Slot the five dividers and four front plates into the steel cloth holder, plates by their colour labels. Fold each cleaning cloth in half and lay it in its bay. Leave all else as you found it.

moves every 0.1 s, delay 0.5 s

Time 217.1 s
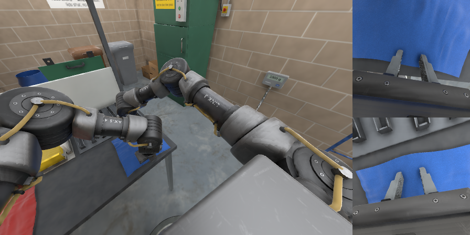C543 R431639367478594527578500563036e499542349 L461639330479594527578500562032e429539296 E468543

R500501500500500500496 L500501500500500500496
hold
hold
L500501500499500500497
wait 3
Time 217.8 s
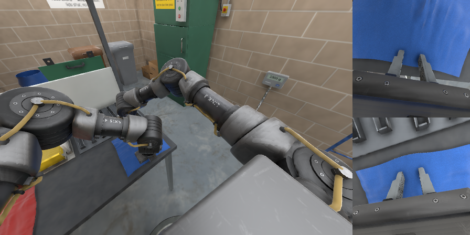C543 R431639367478594527578500563032e499542349 L461639330478594527578500562028e429539296 E468543

hold
R500501500500500499495 L500501500500500500497
hold
hold
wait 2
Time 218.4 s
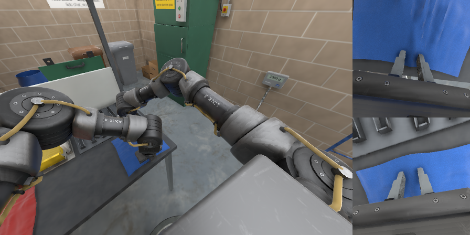C543 R431639367478594527578500563028e499542349 L461639330478594526578500562025e429539296 E468543

hold
R500501501500500500495 L500501500500500500496
hold
hold
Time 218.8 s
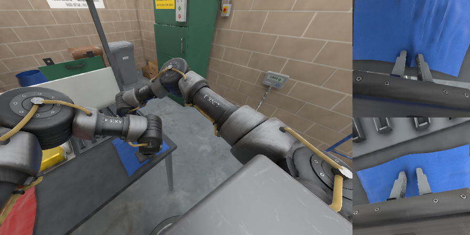C543 R431639367479594527578500563023e498542349 L461639330478594527578500562022e429539296 E468543

hold
hold
hold
R500501500500500500495 L500501500500500500495
hold
